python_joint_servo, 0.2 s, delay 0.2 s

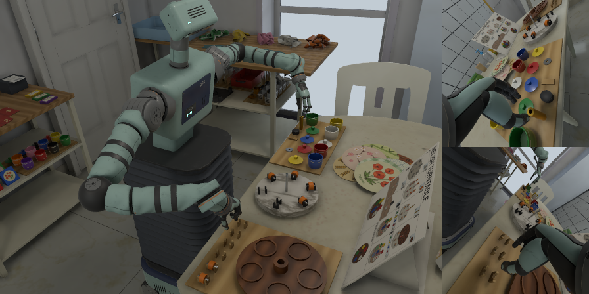R joints 18 76 -18 116 123 -73 -34, 388 -288 834, 0 0 -100, 16 99 0, 21, tips 13 16 105, 13 63 106, 5 36 62. L joints -24 74 27 113 116 -66 -19, 359 451 861, 0 0 -100, -79 62 0, 32, tips 13 -18 104, 20 -62 105, 5 -62 105. Torso joints 203. Base. Camera 819 -1021 1637, -44 72 -53, 87 48 -7
right.servo_j([0.318, 1.332, -0.321, 2.016, 2.144, -1.273, -0.599])
right.gripper.move(0.021)
right.move_thumb(0.013, 0.016, 0.105)
right.move_index(0.013, 0.063, 0.106)
right.move_middle(0.005, 0.036, 0.062)
left.servo_j([-0.427, 1.287, 0.466, 1.966, 2.033, -1.155, -0.330])
left.gripper.move(0.032)
left.move_thumb(0.013, -0.018, 0.104)
left.move_index(0.020, -0.062, 0.105)
left.move_middle(0.005, -0.062, 0.105)
torso.move(0.203)
base.move(0.000, 0.000, 0.000)

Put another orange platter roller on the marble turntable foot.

right.servo_j([0.221, 1.380, -0.230, 1.728, 2.425, -1.485, -0.974])
right.move_index(0.013, 0.062, 0.106)
right.move_middle(0.005, 0.036, 0.061)
left.servo_j([-0.427, 1.288, 0.466, 1.966, 2.032, -1.155, -0.329])
left.move_index(0.020, -0.061, 0.105)
